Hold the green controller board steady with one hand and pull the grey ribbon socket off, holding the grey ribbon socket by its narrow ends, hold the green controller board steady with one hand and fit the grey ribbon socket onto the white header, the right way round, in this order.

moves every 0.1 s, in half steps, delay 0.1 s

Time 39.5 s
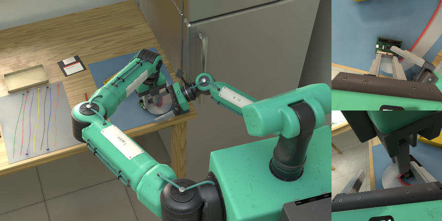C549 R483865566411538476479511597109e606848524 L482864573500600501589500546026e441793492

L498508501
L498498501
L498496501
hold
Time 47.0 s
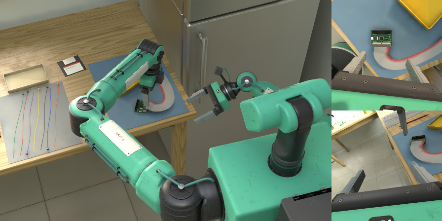C549 R518851552413541474480518596110e644852522 L482851575499600507533493594096e437786489

L476448477530500504500e451472449
L476450477527500503500e456478449
L479456479524500502500e464486456
L484466484520500503500e474492466
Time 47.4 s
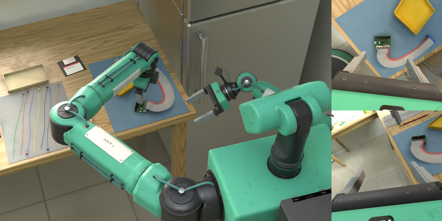C549 R518851552413541474480518596110e644852522 L477842571496597525534477591096e429781480

L490474487513500502500e482496476
L495486491505500502500
hold
hold
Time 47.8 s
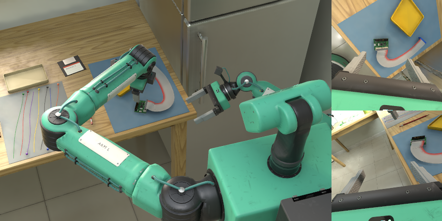C549 R518851552413541474480517596110e644852522 L475837569495594533534470589096e425780474

hold
L502498499
hold
L503496498
L504496495
hold
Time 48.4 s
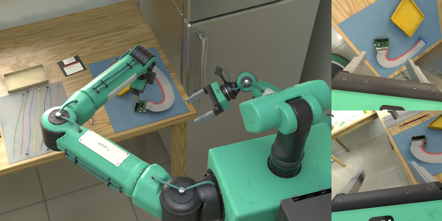C549 R518851552413541474480517596110e644852522 L475838569495594533534470589096e425780474

L501496497
hold
hold
hold
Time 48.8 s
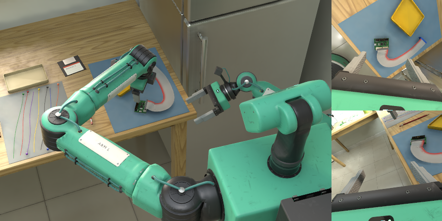C549 R518851552413541474480517596110e644852522 L475837569495594533534470589096e424780474

hold
hold
hold
hold
